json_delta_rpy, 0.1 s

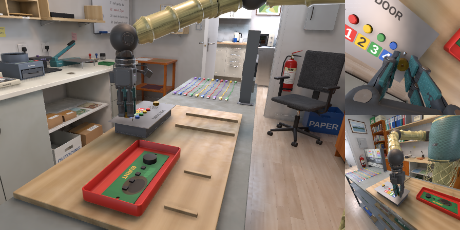R 821 163 103, 0 0 -100, -59 80 0, 22. Camera 235 671 367, 57 -74 -34, -78 -62 3

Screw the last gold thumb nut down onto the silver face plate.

{"arm": {"position": {"x": -3.8, "y": -3.3, "z": -0.1}, "rotation": {"roll": 0.7, "pitch": -0.2, "yaw": 0.1}, "grip": 0.18}}
